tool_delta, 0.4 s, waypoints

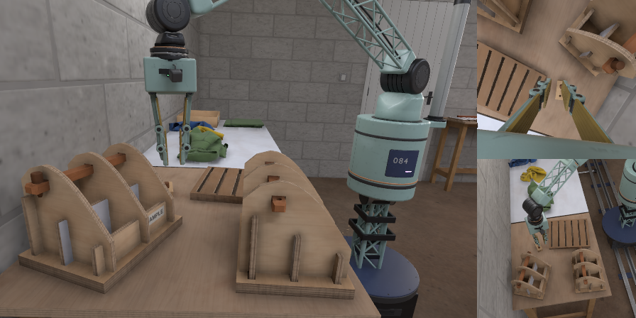R -163 206 716, 2 100 0, -97 2 -24, 30. Camera 338, 1 28 96, 100 -4 0

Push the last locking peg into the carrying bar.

R484522525498500497500
